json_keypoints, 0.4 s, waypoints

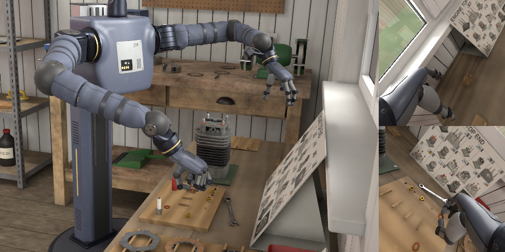R 647 -257 56, 1 0 -100, 80 60 1, 5, tips 17 32 106, 18 60 108, 6 45 64, -10 42 58, -22 41 52. L 555 331 207, -1 0 -100, -100 4 1, 94, tips 15 8 124, 24 -101 125, 6 -101 125, -10 -41 66, -21 -39 60. Base. Camera 1395 -1182 608, -61 74 -29, 76 65 4
{"right": {"points": [646.5, -257.4, 175.8, 637.4, -264.6, 55.7, 657.4, -249.6, 55.9], "thumb": [17.4, 32.4, 106.4], "index": [18.5, 60.1, 108.2], "middle": [6.4, 44.7, 64.1], "ring": [-10.4, 41.7, 57.8], "little": [-21.7, 41.4, 52.2]}, "left": {"points": [555.9, 331.4, 327.3, 498.0, 333.3, 207.7, 611.8, 328.8, 206.9], "thumb": [15.2, 7.6, 124.4], "index": [24.2, -101.1, 125.3], "middle": [6.4, -101.5, 125.3], "ring": [-10.2, -40.7, 66.4], "little": [-21.3, -39.4, 59.6]}, "base": [0.0, 0.0, 0.000]}

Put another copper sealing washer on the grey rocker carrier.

{"right": {"points": [575.1, -142.4, 264.7, 569.2, -149.5, 144.6, 582.9, -134.9, 144.8], "thumb": [17.4, 34.9, 104.8], "index": [18.5, 56.7, 106.3], "middle": [6.4, 44.8, 64.0], "ring": [-10.5, 41.8, 57.7], "little": [-21.3, 41.4, 52.1]}, "left": {"points": [555.7, 331.8, 327.6, 498.2, 333.7, 208.0, 611.5, 329.1, 207.2], "thumb": [15.3, 7.1, 124.4], "index": [24.1, -100.8, 125.2], "middle": [6.4, -100.8, 125.3], "little": [-20.8, -39.1, 59.3]}}
